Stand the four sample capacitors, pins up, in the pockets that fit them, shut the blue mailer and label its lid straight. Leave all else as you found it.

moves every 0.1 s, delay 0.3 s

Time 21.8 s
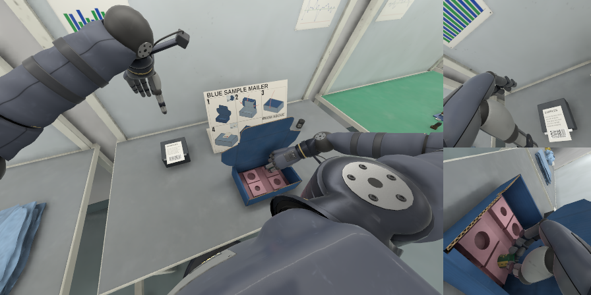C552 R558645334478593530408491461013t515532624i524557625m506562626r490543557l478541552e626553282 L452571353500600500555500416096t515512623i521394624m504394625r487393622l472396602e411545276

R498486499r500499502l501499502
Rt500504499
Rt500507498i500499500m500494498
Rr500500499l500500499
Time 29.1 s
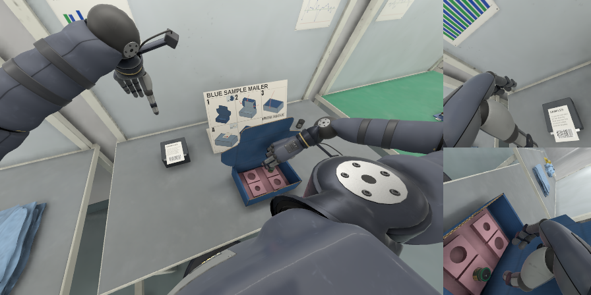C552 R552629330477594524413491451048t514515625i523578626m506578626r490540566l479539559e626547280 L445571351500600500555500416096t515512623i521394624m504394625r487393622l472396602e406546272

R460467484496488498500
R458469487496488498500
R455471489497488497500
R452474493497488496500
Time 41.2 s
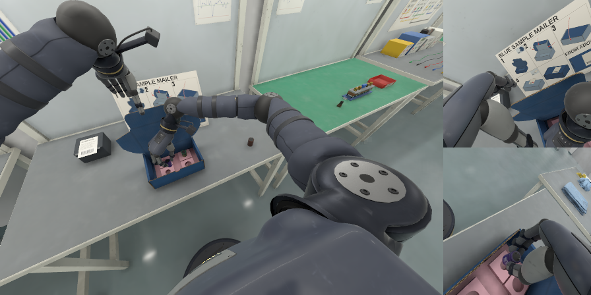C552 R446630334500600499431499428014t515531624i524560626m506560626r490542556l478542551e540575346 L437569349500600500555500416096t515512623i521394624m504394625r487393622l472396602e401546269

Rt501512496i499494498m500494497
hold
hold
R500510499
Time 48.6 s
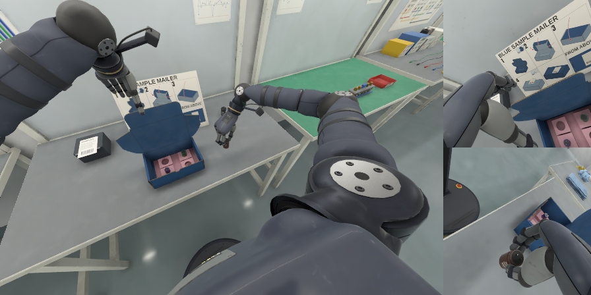C552 R505631361499600500429500430023t515527624i524564625m506565625r490542556l478542551e584569338 L437569349500600500555500416096t515512623i521394624m504394625r487393622l472396602e401546269

R452491485e466499511
R452497483500501500500e464503509
R456507482e465508506
R462517483500501500500e467509504
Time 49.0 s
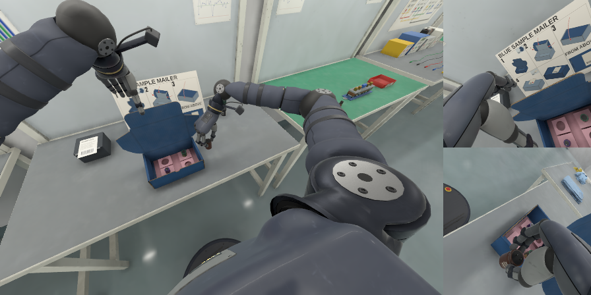C552 R485625355499600500429499430023t515527624i524564625m506565625r489543556l478542551e572569343 L437569349500600500555500416096t515512623i521394624m504394625r487393622l472396602e401546269

R473523486t501513497i499494499m500493498
R485523491t501515496m500493497
R494517495500500500500t501516495i499493498m500492497
R499508498t500511498i499495499m500494498
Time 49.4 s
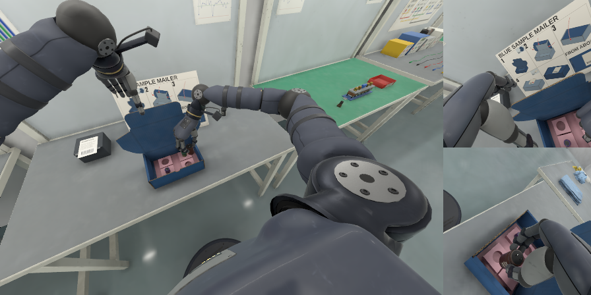C552 R467627348500600500428500431023t515527624i524564625m506565625r489543556l478542551e557572346 L437569349500600500555500416096t515512623i521394624m504394625r487393622l472396602e401546269

hold
hold
R500500500t501511497
R500505499
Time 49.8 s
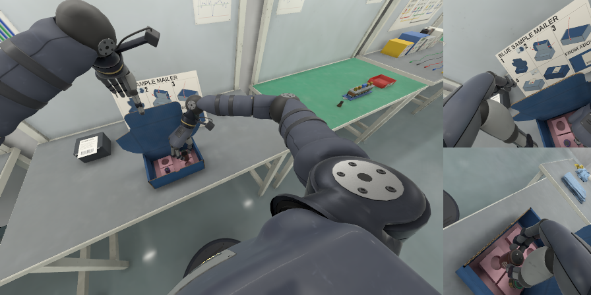C552 R462634346500600500428500431023t515527624i524564625m506565625r489543556l478542551e553575345 L437569349500600500555500416096t515512623i521394624m504394625r487393622l472396602e401546269

R501515497
R501521496
R501520497
R500514499
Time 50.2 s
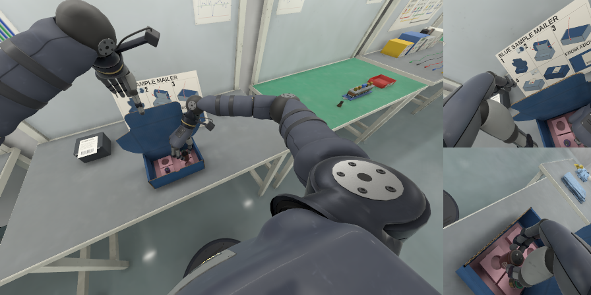C552 R462635346500600500428500431023t515527624i523564626m506566625r489543556l478542551e553576345 L437569349500600500555500416096t515512623i521394624m504394625r487393622l472396602e401546269

R500510499
R500508500
R500508500
R500506500
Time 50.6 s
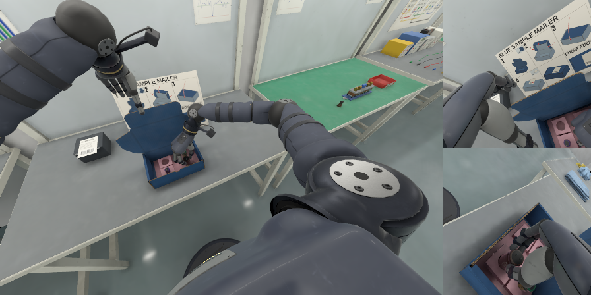C552 R463643344500600500428500431023t515527624i523564626m506566625r489543556l478542551e552580344 L437569349500600500555500416096t515512623i521394624m504394625r487393622l472396602e401546269

hold
hold
Rt501508498i500496499m500496498
R500500500t500503500i500499500m500498500
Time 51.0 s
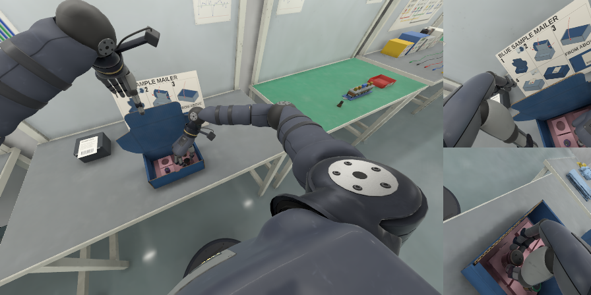C552 R463646345500600500428500431023t515527624i523564626m506565625r489543556l478542551e552581344 L437569349500600500555500416096t515512623i521394624m504394625r487393622l472396602e401546269

R500499500t500499500i500501500m500501500
R500496500t500498500i500502500m500502500
R500484500t500497500i500504500m500503500e503489503
R502470501500501500500t500496500i500505500m500504500
R512464507502504501500t500489500i500513500m500511500r500498504l500499504
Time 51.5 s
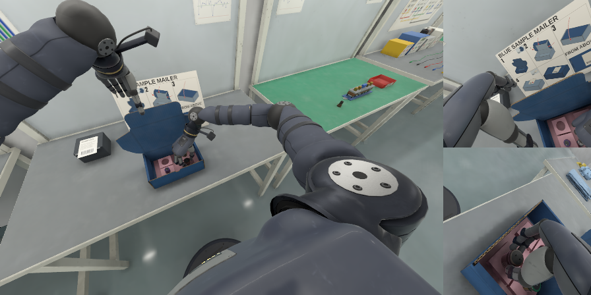C552 R463646345500600500428500431026t514525625i524565626m506567626r489543556l478542551e552581344 L437569349500600500555500416096t515512623i521394624m504394625r487393622l472396602e401546269

R524468514504507501500t500486500i500517500m500516500r500499503l500499503
R535477523504510501500r500498507l501498506
R541487529504510502500t501494500r500499504l501499503
R542495534504511502500r500500504l500500503e539489491
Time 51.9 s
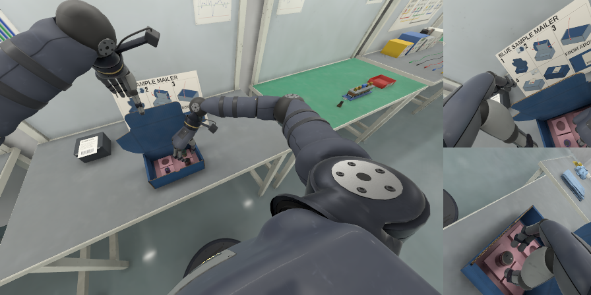C552 R466634347499600502425501434043t514517625i524575626m506575626r490542558l478541553e556576345 L437569349500600500555500416096t515512623i521394624m504394625r487393622l472396602e401546269

R540498537505511503500r500500502l500500502
R536500540505511503500r500500502l501499502
R533503542506512503500r500500502l501500501
R528506545506513503500l501500501
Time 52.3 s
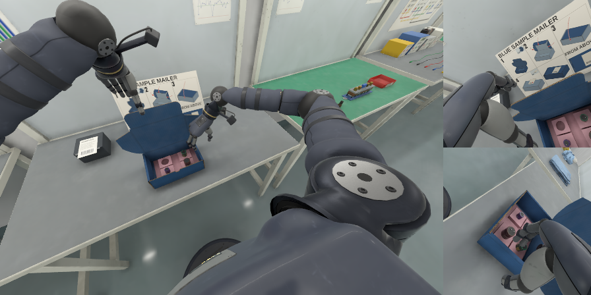C552 R483629359497600509416502446061t515509625i524585626m506585625r490541563l478540557e573570342 L437569349500600500555500416096t515512623i521394624m504394625r487393622l472396602e401546269

R523506548507513504500r500499501
R517507551507513503500e501500499
R512506552508514503500
R507505552508515503500
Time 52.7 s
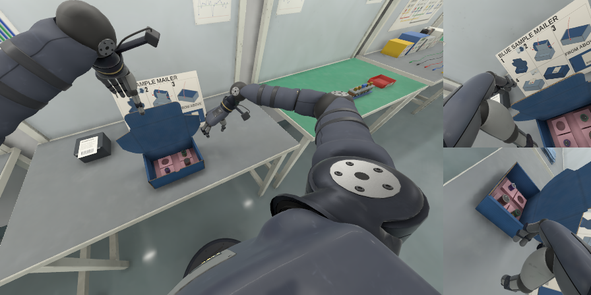C552 R496631378494598518407501463061t515508625i524585626m506585625r490541565l479539559e583569338 L437569349500600500555500416096t515512623i521394624m504394625r487393622l472396602e401546269

R505504552508515502500
R503503553507516501500
R502501554507516501500
R503499554508516500500
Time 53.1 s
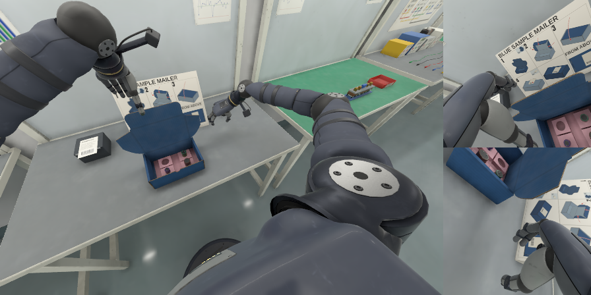C552 R501633401495596529401500483061t515508625i524585626m506585625r490540566l479539559e582571338 L437570349500600500555500416096t515512623i521394624m504394625r487393622l472396602e401546269

R504498553508516500500e469499511
R506498550507516499500
R507498546506515499500
R506502535505512499500
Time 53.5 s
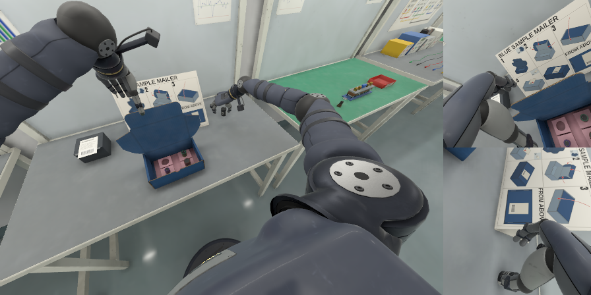C552 R504634424502592539400500506061t515508625i524585626m506585625r490540566l479539559e571573342 L437570349500600500555500416096t515512623i521394624m504394625r487393622l472396602e401546269

R504505524504509499500
R502504512503505499500
hold
hold
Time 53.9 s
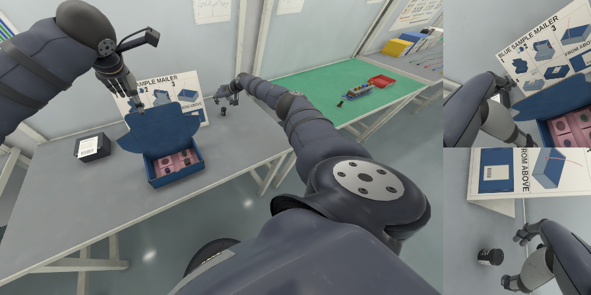C552 R508634441511589544403500525061t515508625i524585626m506585625r490540566l479539559e557573345 L437569349500600500555500416096t515512623i521394624m504394625r487393622l472396602e401546269

hold
R498511498t500504500i500497500m500496500
R496521497t500512500i500489500m500488500
R496525497m500488500
